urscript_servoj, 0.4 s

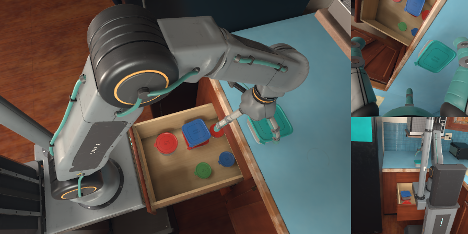R joints -2 27 97 -18 67 -16, 551 20 618, 0 0 -100, 100 0 0, 142, tips 0 -97 137, 84 48 137, -84 49 137. Torso joints 568. Camera 271 -193 1242, 11 42 -90, 96 -29 -2
servoj([-0.0393, 0.4669, 1.6849, -0.3192, 1.1633, -0.2737])
rq_move(0)
set_thumb([0.000, -0.097, 0.137])
set_index([0.084, 0.048, 0.137])
set_middle([-0.084, 0.049, 0.137])
set_torso([0.568])

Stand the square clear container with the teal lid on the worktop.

halt
